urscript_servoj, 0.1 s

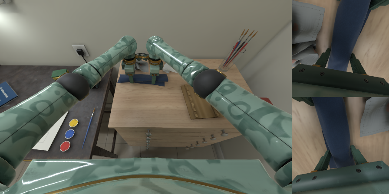R joints 72 -4 -58 39 84 -108 -19, 595 -45 837, -2 0 -100, 100 0 -2, 61. L joints 69 3 -56 47 84 -111 -19, 599 84 837, -1 0 -100, -100 1 1, 58. Torso joints 317. Base. Head 0 58. Camera 143 0 1339, 53 0 -85, 0 -100 0
servoj([1.2507, -0.0675, -1.0190, 0.6781, 1.4653, -1.8883, -0.3391]) # right
rq_move(114) # right
servoj([1.2102, 0.0444, -0.9834, 0.8142, 1.4720, -1.9414, -0.3376]) # left
rq_move(120) # left
set_torso([0.317])
set_base([0.000, 0.000, 0.0000])
set_head([0.0007, 1.0127])

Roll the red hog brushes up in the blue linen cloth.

servoj([1.2495, -0.0669, -1.0191, 0.6795, 1.4655, -1.8887, -0.3382]) # right
set_base([0.000, 0.000, -0.0002])
